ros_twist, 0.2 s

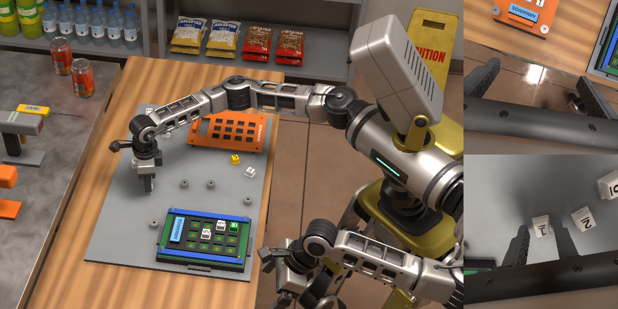R 482 -517 36, 0 0 -100, -51 -86 0, 34. L 540 64 234, 33 -27 -90, -64 -77 0, 110. Base. Camera 1146 654 1472, -45 -55 -70, -79 61 3

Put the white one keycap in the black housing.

right_twist: {linear: {x: 0.000, y: -0.001, z: -0.013}, angular: {x: 0.01, y: 0.01, z: -0.04}}
right_gripper: {position: 0.000}
left_twist: {linear: {x: 0.000, y: 0.000, z: 0.000}, angular: {x: 0.00, y: 0.00, z: 0.00}}
left_gripper: {position: 0.110}
cmd_vel: {linear: {x: 0.000, y: 0.000}, angular: {z: 0.00}}
